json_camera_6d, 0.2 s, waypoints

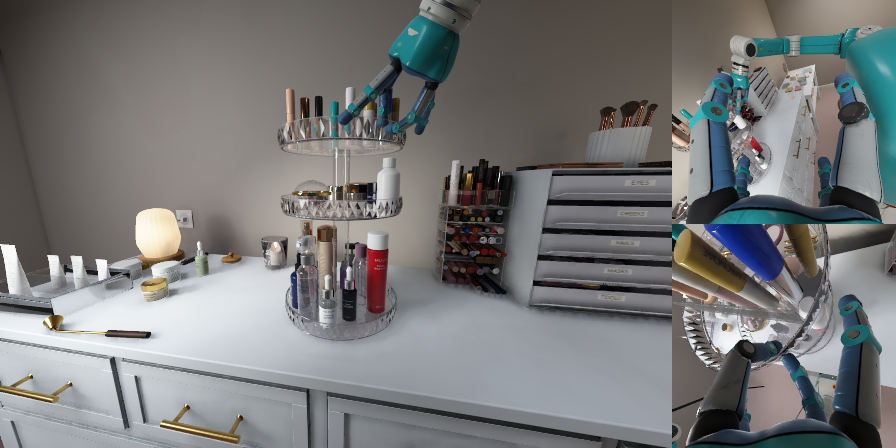R 81 -154 351, -32 64 70, 43 76 -49, 5, tips 0 -11 122, 76 0 122, 0 7 120, -84 0 118. L -201 -194 61, 97 14 19, 22 -23 -95, 126, tips 0 73 123, 73 0 123, 0 -73 123, -73 0 123. Camera 295, 0 -98 -19
{"right": {"position": [0.081, -0.154, 0.351], "rotation": [0.845, -0.144, 0.516, 0.429, 0.758, -0.491], "gripper": 0.005, "thumb": [0.000, -0.011, 0.122], "index": [0.076, 0.000, 0.122], "middle": [0.000, 0.007, 0.120], "ring": [-0.084, 0.000, 0.118]}, "left": {"position": [-0.201, -0.194, 0.061], "rotation": [0.095, -0.962, 0.256, 0.215, -0.231, -0.949], "gripper": 0.126, "thumb": [0.000, 0.073, 0.123], "index": [0.073, 0.000, 0.123], "middle": [0.000, -0.073, 0.123], "ring": [-0.073, 0.000, 0.123]}}

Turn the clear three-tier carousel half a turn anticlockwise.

{"right": {"position": [0.099, -0.158, 0.367], "rotation": [0.754, -0.213, 0.621, 0.538, 0.743, -0.398], "gripper": 0.000, "thumb": [0.000, 0.000, 0.116], "index": [0.076, 0.000, 0.122], "middle": [0.000, -0.006, 0.112], "ring": [-0.085, 0.000, 0.118]}, "left": {"position": [-0.201, -0.194, 0.061], "rotation": [0.094, -0.962, 0.255, 0.215, -0.231, -0.949], "gripper": 0.126, "thumb": [0.000, 0.073, 0.123], "index": [0.073, 0.000, 0.123], "middle": [0.000, -0.073, 0.123], "ring": [-0.073, 0.000, 0.123]}}
